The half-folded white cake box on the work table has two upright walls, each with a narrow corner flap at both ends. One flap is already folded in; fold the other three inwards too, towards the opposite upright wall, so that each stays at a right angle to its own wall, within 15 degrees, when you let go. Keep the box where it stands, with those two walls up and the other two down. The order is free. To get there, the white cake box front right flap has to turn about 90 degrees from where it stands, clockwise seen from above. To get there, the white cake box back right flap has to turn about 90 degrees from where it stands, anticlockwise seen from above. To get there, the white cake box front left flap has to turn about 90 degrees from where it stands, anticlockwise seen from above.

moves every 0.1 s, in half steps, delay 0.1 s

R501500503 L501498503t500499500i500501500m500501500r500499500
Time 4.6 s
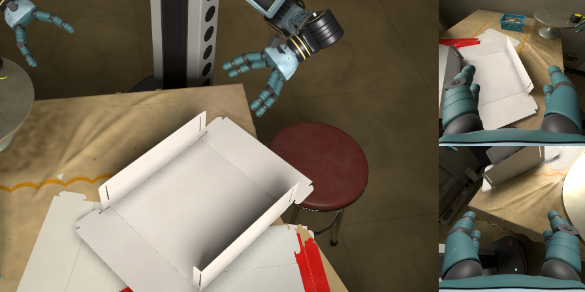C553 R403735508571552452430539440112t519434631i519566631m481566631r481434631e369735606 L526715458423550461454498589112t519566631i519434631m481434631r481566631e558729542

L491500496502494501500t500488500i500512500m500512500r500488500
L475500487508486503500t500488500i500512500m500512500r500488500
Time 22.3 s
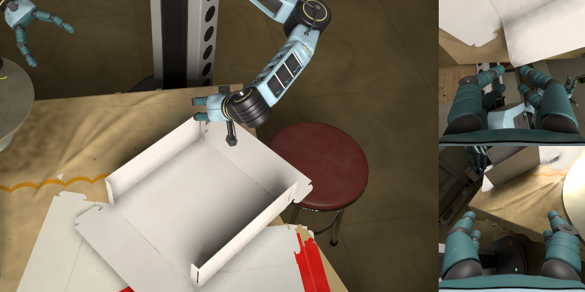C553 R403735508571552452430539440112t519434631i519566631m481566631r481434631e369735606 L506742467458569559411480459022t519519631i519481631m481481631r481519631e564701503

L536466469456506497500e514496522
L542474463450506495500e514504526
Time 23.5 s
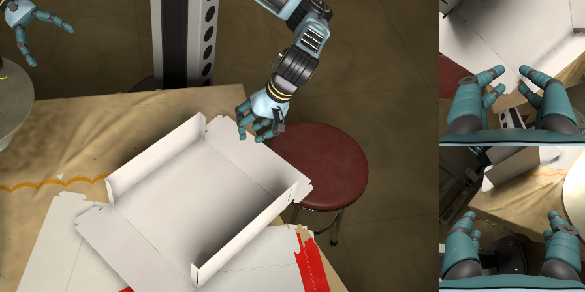C553 R403735508571552452430539440112t519434631i519566631m481566631r481434631e368735606 L533735441467594493406466491022t519519631i519481631m481481631r481519631e568707515

L573508439447504493500
L572508440447504493500
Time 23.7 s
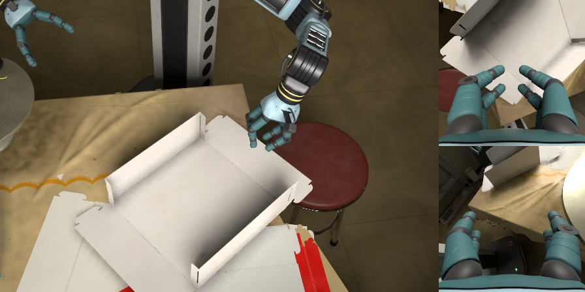C553 R403735508571552452430539440112t519434631i519566631m481566631r481434631e368735606 L539735436468593481406467497022t519519631i519481631m481481631r481519631e568709517

L570510444447504493500
L569510445448506494500
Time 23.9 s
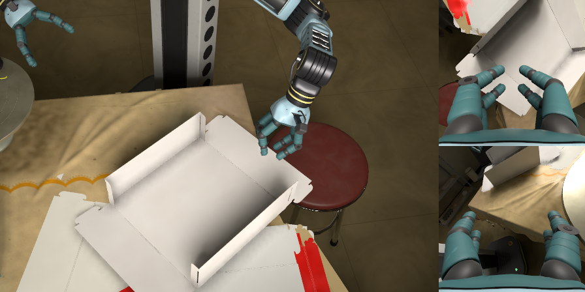C553 R403735508571552452430539440112t519434631i519566631m481566631r481434631e368735606 L545736430469590468405469503022t519519631i519481631m481481631r481519631e567712519

L565510450447506493500
L560510454448506494500
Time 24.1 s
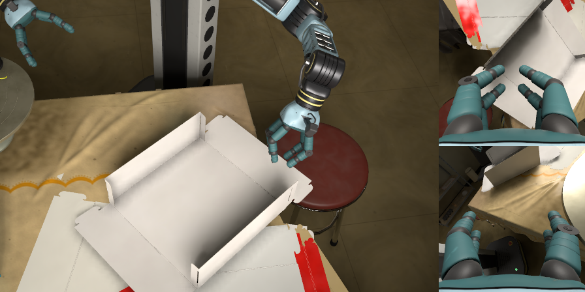C553 R403735508571552452430539440112t519434631i519566631m481566631r481434631e368735606 L551736426470585456405471509022t519519631i519481631m481481631r481519631e567714522

L549508463453504494500
L538506473462502496500
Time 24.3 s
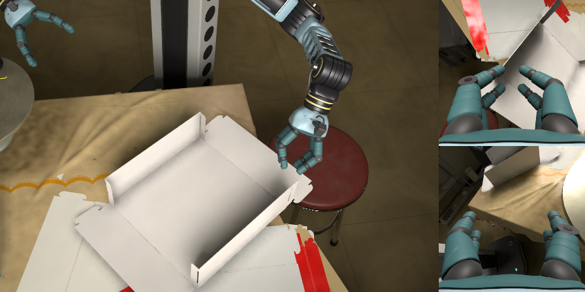C553 R403735508571552452430539440112t519434631i519566631m481566631r481434631e368735606 L556737421470578445405474515022t519519631i519481631m481481631r481519631e566717524

L525504481473502496500
L515502489482500498500
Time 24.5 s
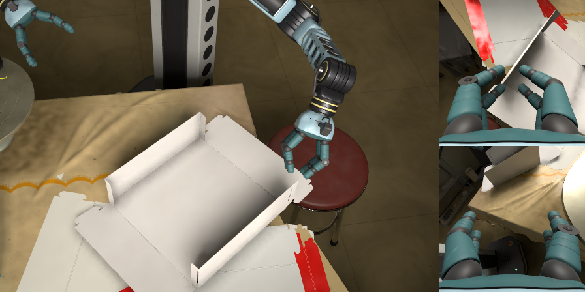C553 R403735508571552452430539440112t519434631i519566631m481566631r481434631e368735606 L559738419471572438404477518022t519519631i519481631m481481631r481519631e564719525

hold
L503500499496500499500
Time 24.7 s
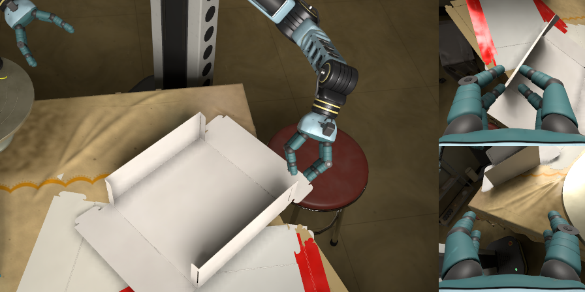C553 R403735508571552452430539440112t519434631i519566631m481566631r481434631e368735606 L560738418471570435404478519022t519519631i519481631m481481631r481519631e564721526

hold
hold
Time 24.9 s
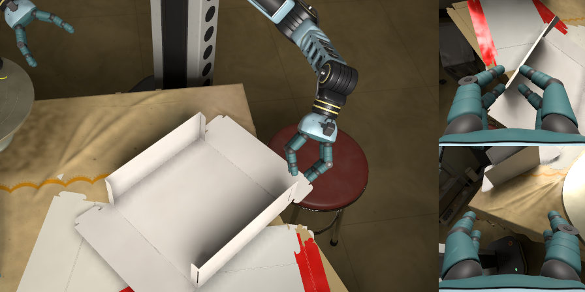C553 R403735508571552452430539440112t519434631i519566631m481566631r481434631e368735606 L560738418471569434404479520022t519519631i519481631m481481631r481519631e563721526

hold
L497510498
L495524494500502500500
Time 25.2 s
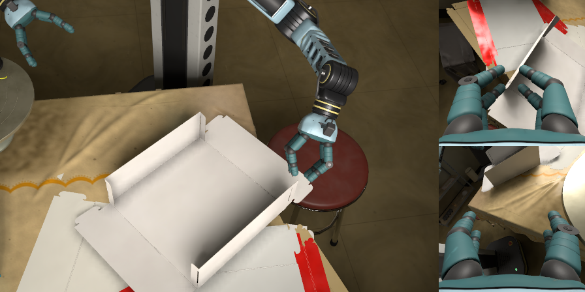C553 R403735508571552452430539440112t519434631i519566631m481566631r481434631e368735606 L560738417471569434404479520022t519519631i519481631m481481631r481519631e563721526

L494536491
L496540495t500495500i500504500m500504500r500496500
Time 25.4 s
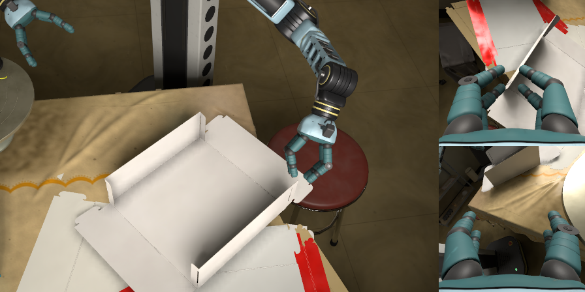C553 R403735508571552452430539440112t519434631i519566631m481566631r481434631e368735606 L560739417471569434404479520022t519519631i519481631m481481631r481519631e563721526

L498538499t500497499i500504499m500505498r500495498
L498536503t500496500i500504500m500504500r500496500
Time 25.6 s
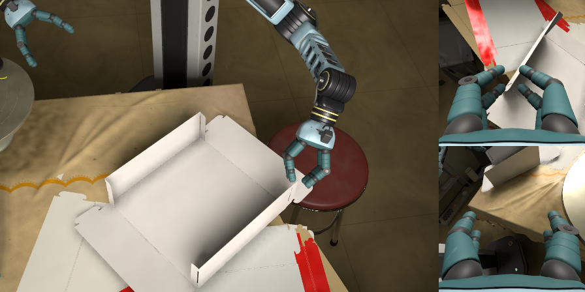C553 R403735508571552452430539440112t519434631i519566631m481566631r481434631e368735606 L560743416470569434404479521020t519518631i519481631m481482631r481518631e563722526

Lt500498499i500504499m500504499r500495499
L499512502t500499501i500501501m500501501r500500501
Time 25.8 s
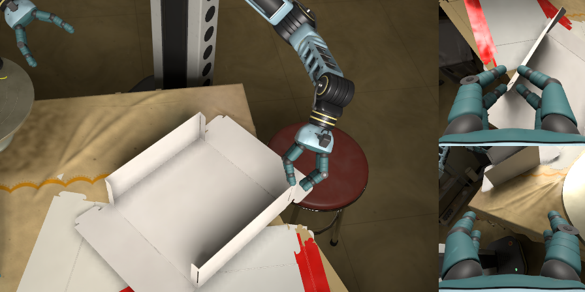C553 R403735508571552452430539440112t519434631i519566631m481566631r481434631e368735606 L559746416470569434404479521015t519516630i519484630m481485630r481515630e562723526

L501502503t500498500i500504499m500504499r500496499
Lt500497501i500503501m500503501r500497501
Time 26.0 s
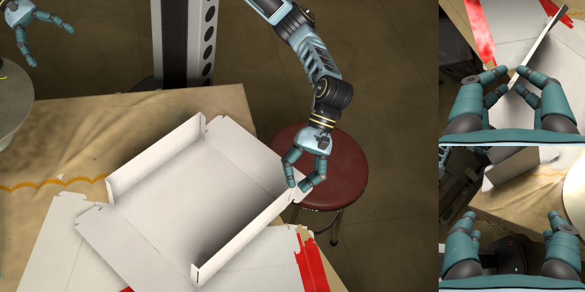C553 R403735508571552452430539440112t519434631i519566631m481566631r481434631e368735606 L559748416470569434404479521012t519514630i519486630m481486630r481513631e562723526

Lt500495500i500504500m500504500r500496500
Lt500495500i500503500m500504500r500496500
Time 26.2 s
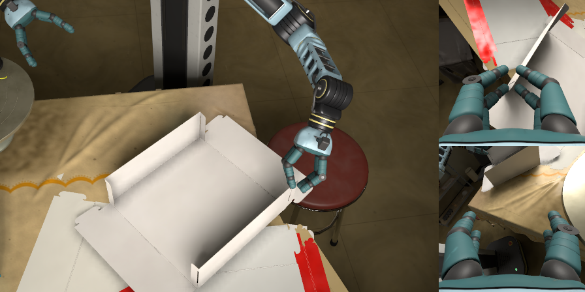C553 R403735508571552452430539440112t519434631i519566631m481566631r481434631e368735606 L559748416470569434404479521009t519513631i519488630m481488631r481512631e562723526

Lt500495500i500504500m500505500r500495500
L499498502t500495500i500504500
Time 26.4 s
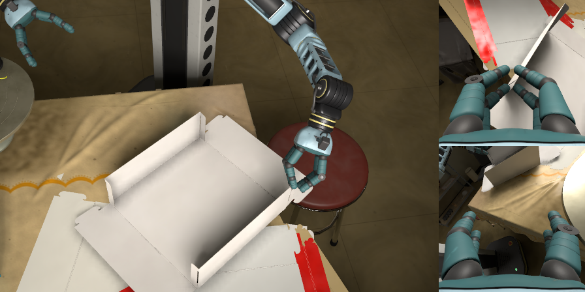C553 R403735508571552452430539440112t519434631i519566631m481566631r481434631e368735606 L559748416470569434404479521004t519510631i519489631m481490631r481510631e562723526

Lt500496500i500504500m500499500r500501500
L499498502500498500500t500497500i500504500m500499500r500501500
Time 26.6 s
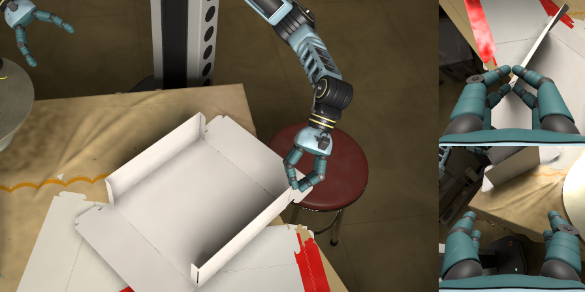C553 R403735508571552452430539440112t519434631i519566631m481566631r481434631e368735606 L559748416470569434404479521000t519507631i519492631m481491631r481508631e562723526

L498498503499486497500t500498499i500504499m500505498r500495498
L494498505502472494500t500497498i500505498m500508498r500493498
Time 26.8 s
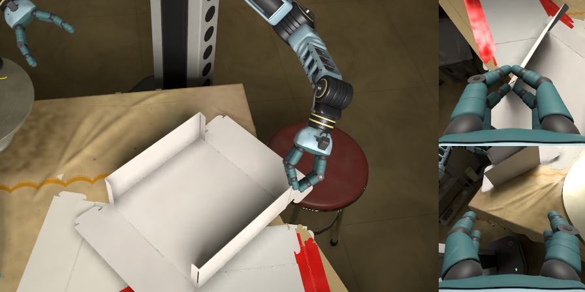C553 R403735508571552452430539440112t519434631i519566631m481566631r481434631e368735606 L559748416471569434404479520000t519506632i519492631m481491631r481509631e562723526

L492498509505460493500r500493498
L489498509506454492500
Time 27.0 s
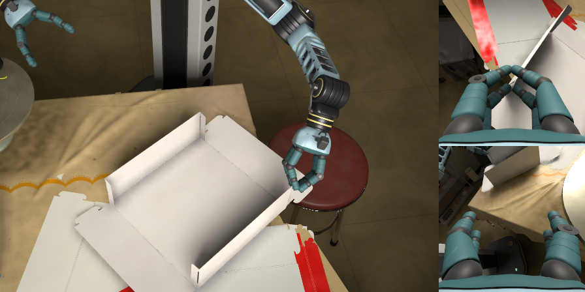C553 R403735508571552452430539440112t519434631i519566631m481566631r481434631e368735606 L559748416475570433403480515000t519506631i519493631m481492631r481507631e562724528

L488498507505454493500t500497499
L489498505505454493500
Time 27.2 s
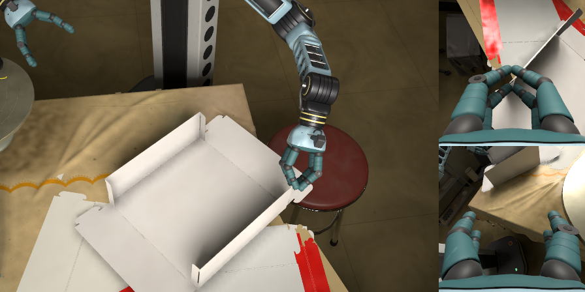C553 R403735508571552452430539440112t519434631i519566631m481566631r481434631e368735606 L559748417485572432402482502000t519506631i519493631m481493631r481507631e562724529

L491498503506454495500
L492498502506454495500
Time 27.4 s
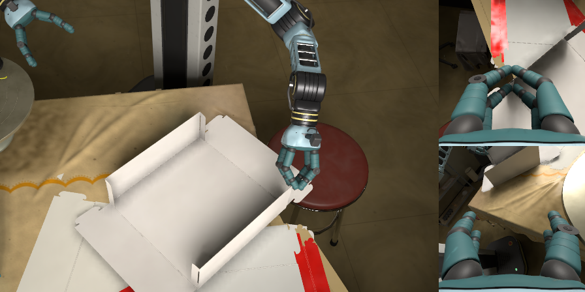C553 R403735508571552452430539440112t519434631i519566631m481566631r481434631e368735606 L558748417496573431402484489000t519506631i519493631m481493631r481507631e561725529

L492496502506452495500
L493498500506452495500i500504498
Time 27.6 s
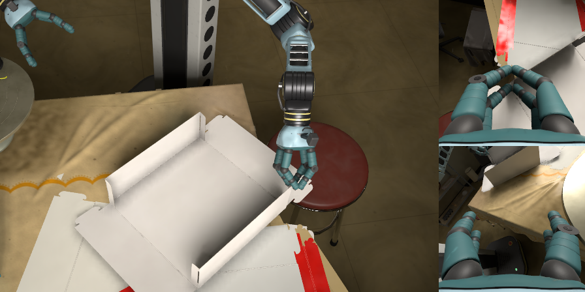C553 R403735508571552452430539440112t519434631i519566631m481566631r481434631e368735606 L558748417506574433404486476000t519506631i519493631m481493631r481507631e561725528

L493496500508452496500
L494498501508454496500e500484454
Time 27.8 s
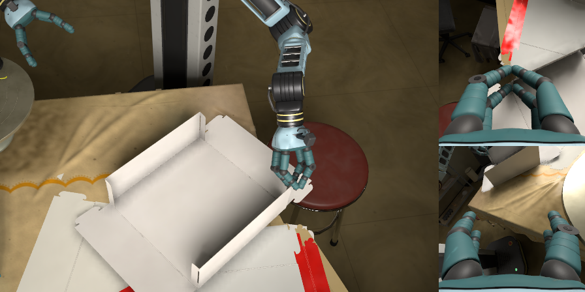C553 R403735508571552452430539440112t519434631i519566631m481566631r481434631e368735606 L557748417516575436408488463000t519506631i519493631m481493631r481507631e560725526

L496498499509454497500e508470450
L496498499509454497500i500503498e514456444
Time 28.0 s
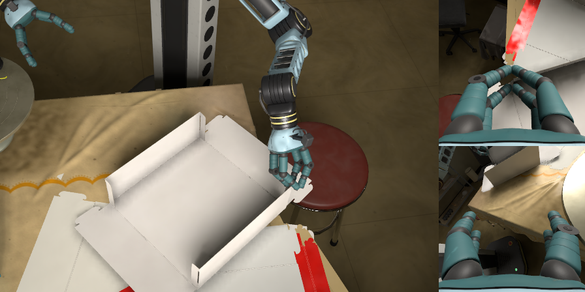C553 R403735508571552452430539440112t519434631i519566631m481566631r481434631e368735606 L557748417525576440414490451000t519506631i519493631m481493631r481507631e560725522

L496498499509454497500e513448439
L496498499509454497500t500498499e511444437
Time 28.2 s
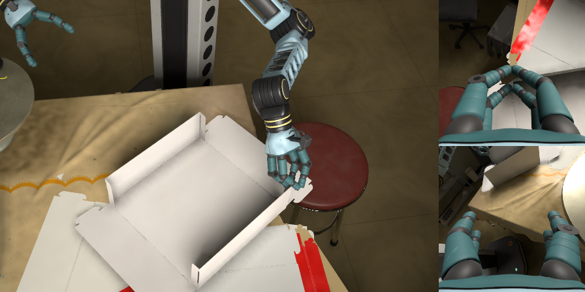C553 R403735508571552452430539440112t519434631i519566631m481566631r481434631e368735606 L557748417533578446421492440000t519505631i519493631m481493631r481507631e561722518

L496498499508454498500e506440434
L497496498510454500500e502436433
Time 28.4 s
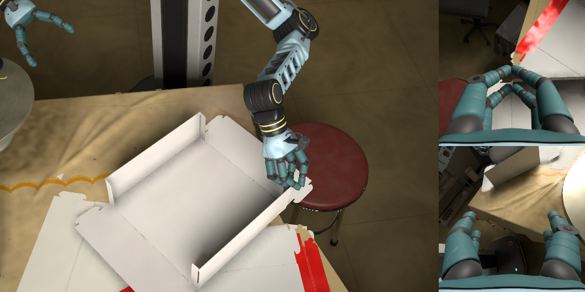C553 R403735508571552452430539440112t519434631i519566631m481566631r481434631e368735606 L556748417540579453429494430000t519505631i519492631m481493631r481507631e562717513

L497498498509452501500e497430433
L498496499509454501500t500498499m500505498e494430435
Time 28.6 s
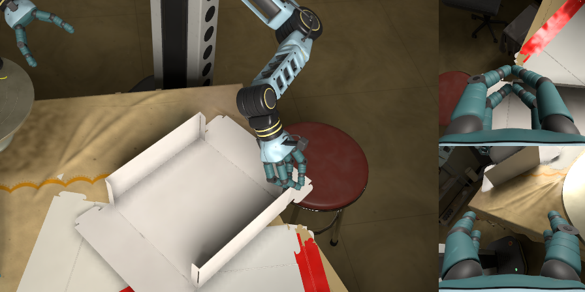C553 R403735508571552452430539440112t519434631i519566631m481566631r481434631e368735606 L556748417546579461439496421000t519505631i519492630m481493631r481507631e562712508

L502496501506468502500t500501499i500501499m500502498r500498498
L503496502504482501500t500507500i500495500m500496499r500504499
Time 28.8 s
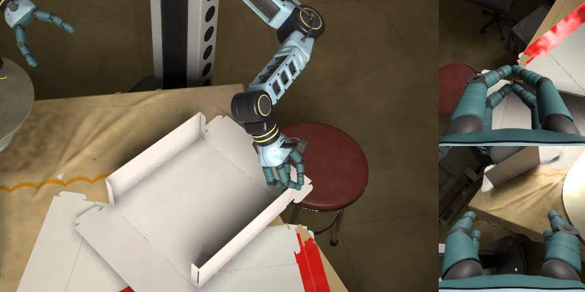C553 R403735508570552452430539440112t519434631i519566631m481566631r481434631e368735606 L556749416551580469450498413000t519505631i519492630m481493631r481507631e562707502

L502496504t500510501i500492501m500492500r500508500
Lt500508501r500508501
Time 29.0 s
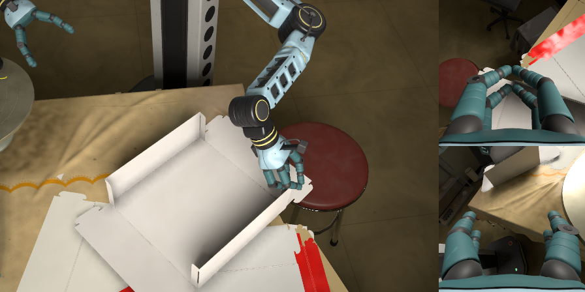C553 R403735508571552452430539440112t519434631i519566631m481566631r481434631e368735606 L556748416553581474456500410000t519508630i519492630m481492631r481508631e561704499

hold
hold
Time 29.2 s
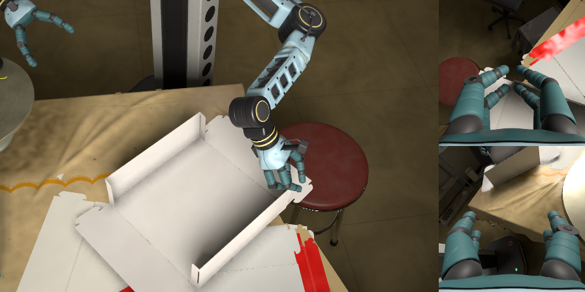C553 R403735508571552452430539440112t519434631i519566631m481566631r481434631e368735606 L557748417553581475457500410012t519514631i519486631m481487631r481513631e561703499

Lr500501500
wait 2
L500484507t500504500i500496500m500496500r500504500e506486502
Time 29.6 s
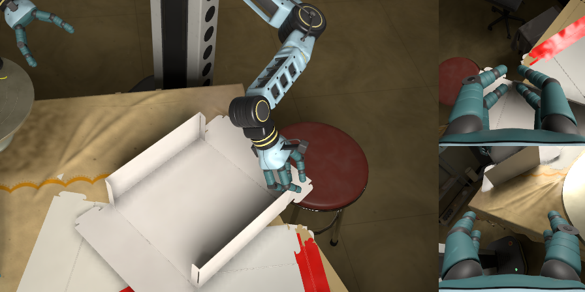C553 R403735508571552452430539440112t519434631i519566631m481566631r481434631e368735606 L556748416553581475457500410015t519516631i519485631m481485631r481515631e561703499

L499468509e511474502
L497446512e510472500
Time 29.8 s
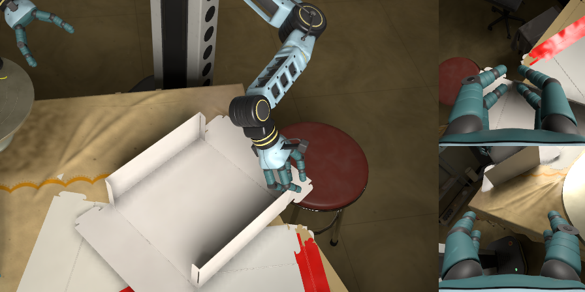C553 R403735508571552452430539440112t519434631i519566631m481566631r481434631e368735606 L556747417553581475457500410018t519517631i519483631m481484631r481517631e561703499

L494428513t500504500i500495500m500495500r500505500e509476501
L487408513t500515500i500484500m500484500r500516500
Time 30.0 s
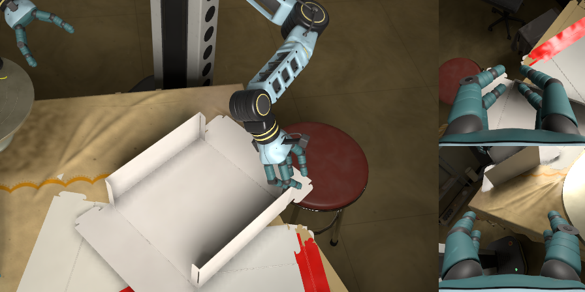C553 R403735508571552452430539440112t519434631i519566631m481566631r481434631e368735606 L556743417553581475457500410022t519519631i519481631m481482631r481519631e562701499

L480394515t500518500i500482500m500481500r500519500
L461396522
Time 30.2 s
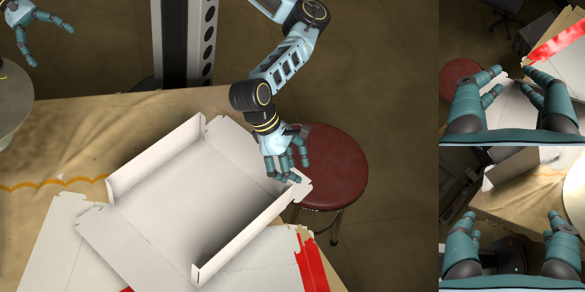C553 R403735508571552452430539440112t519434631i519566631m481566631r481434631e368735606 L555736418552581475457500410038t519528632i519473632m481474632r481527632e563699499

L442410531
L433436534
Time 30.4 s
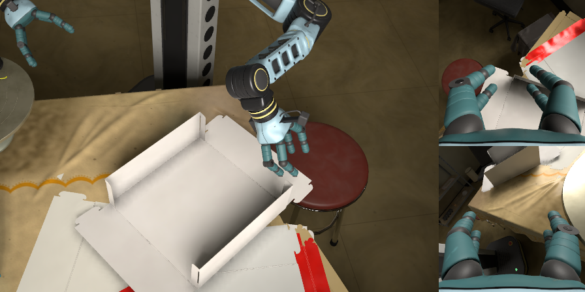C553 R403735508571552452430539440112t519434631i519566631m481566631r481434631e368735606 L552727420552581474457500410056t519537632i519465631m481464631r481536632e563697498

L436462534
L454482524i500499500
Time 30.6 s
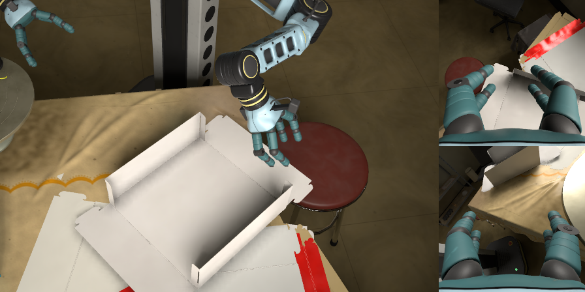C553 R403735508571552452430539440112t519434631i519566631m481566631r481434631e368735606 L546722422553581474457500410058t519538631i519463631m481463631r481538631e562694497

hold
hold
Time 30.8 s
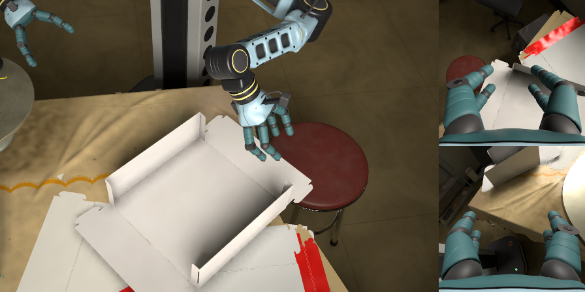C553 R403735508571552452430539440112t519434631i519566631m481566631r481434631e368735606 L542721424553581475457500410059t519538631i519463631m481462631r481538631e562692496

hold
hold
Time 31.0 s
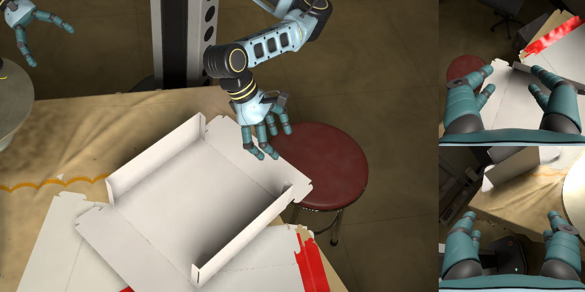C553 R403735508571552452430539440112t519434631i519566631m481566631r481434631e368735606 L542721425553581475457500410059t519538631i519463631m481462631r481538631e562691495

hold
hold
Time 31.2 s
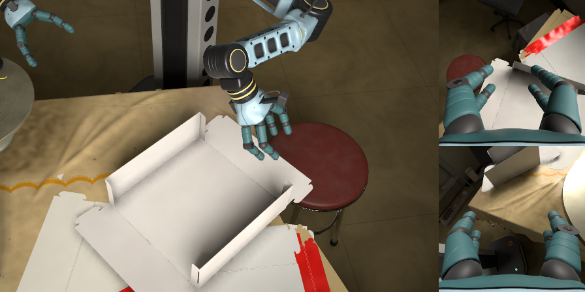C553 R403735508571552452430539440112t519434631i519566631m481566631r481434631e368735606 L542721425553581475457500410059t519538631i519463631m481462631r481538631e562691495

hold
hold
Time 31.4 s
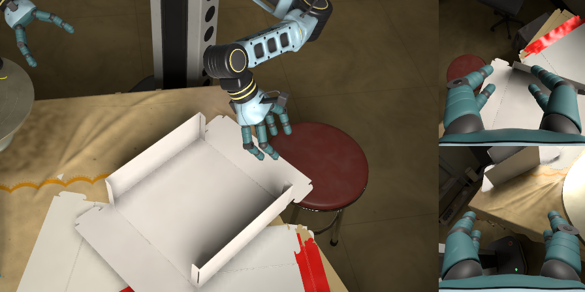C553 R403735508571552452430539440112t519434631i519566631m481566631r481434631e368735606 L542721425553581475457500410059t519538631i519463631m481462631r481538631e562691495

hold
hold
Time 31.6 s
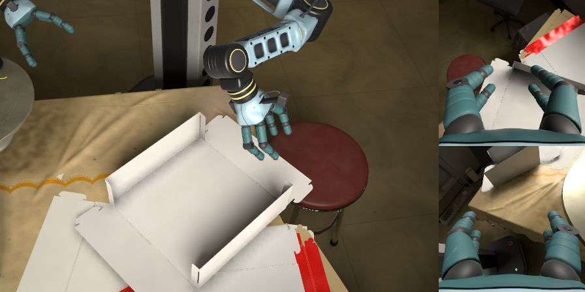C553 R403735508571552452430539440112t519434631i519566631m481566631r481434631e368735606 L542721425553581475457500410059t519538631i519463631m481462631r481538631e562691495

done
